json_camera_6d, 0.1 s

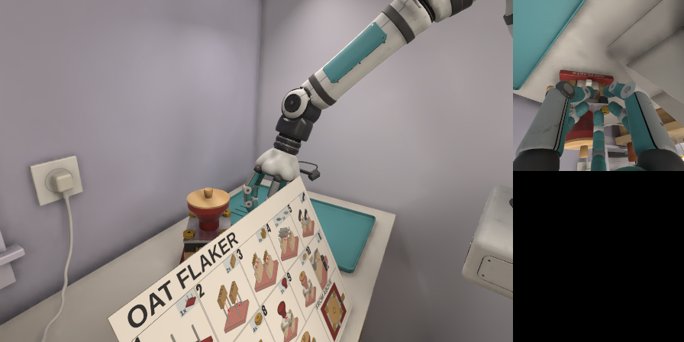R 13 92 670, -34 93 16, -54 -6 -84, 33, tips 0 -25 146, 24 -8 147, 15 20 147, -14 20 147, -23 -8 147. Base. Camera 1259, 4 -93 -36
{"arm": {"position": [0.013, 0.092, 0.670], "rotation": [0.769, 0.375, -0.517, -0.538, -0.057, -0.841], "gripper": 0.033, "thumb": [0.000, -0.025, 0.146], "index": [0.024, -0.008, 0.147], "middle": [0.015, 0.020, 0.147], "ring": [-0.014, 0.020, 0.147], "little": [-0.023, -0.008, 0.147]}, "base": [0.000, 0.000, 0.000]}

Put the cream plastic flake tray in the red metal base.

{"arm": {"position": [0.018, 0.061, 0.661], "rotation": [0.783, 0.346, -0.517, -0.551, 0.002, -0.834], "gripper": 0.044, "thumb": [0.000, -0.031, 0.146], "index": [0.030, -0.009, 0.147], "middle": [0.019, 0.025, 0.147], "ring": [-0.018, 0.026, 0.147], "little": [-0.030, -0.009, 0.147]}, "base": [0.000, 0.000, 0.000]}
